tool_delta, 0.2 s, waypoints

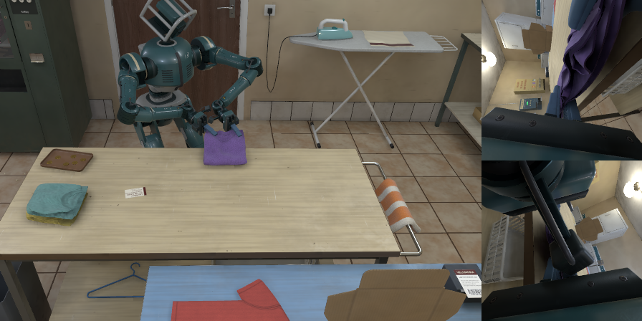R -88 1119 1720, 72 20 -66, 1 -96 -28, 7. L 27 1122 1722, 50 25 -83, -2 96 28, 8. Base. Camera 2050, 2 59 81, 100 -3 0

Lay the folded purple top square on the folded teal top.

R498522502505500505494 L502478503494500503493 B500500500
